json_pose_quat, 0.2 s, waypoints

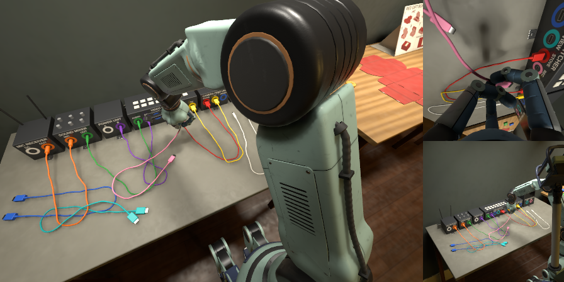R 514 100 95, 22 -17 -96, 79 -54 28, 14, tips 0 29 102, 8 -2 129, -8 -1 129. Base. Camera 48 180 589, 56 -25 -79, -41 -91 0
{"arm": {"position": [0.514, 0.100, 0.095], "rotation": [0.128, 0.876, 0.461, 0.059], "gripper": 0.014, "thumb": [0.000, 0.029, 0.102], "index": [0.008, -0.002, 0.129], "middle": [-0.008, -0.001, 0.129]}, "base": [0.000, 0.000, 0.000]}

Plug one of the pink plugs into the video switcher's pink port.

{"arm": {"position": [0.555, 0.059, 0.086], "rotation": [0.126, 0.731, 0.663, 0.098], "gripper": 0.016, "thumb": [0.000, 0.029, 0.103], "index": [-0.009, -0.003, 0.116], "middle": [0.010, -0.002, 0.115]}}
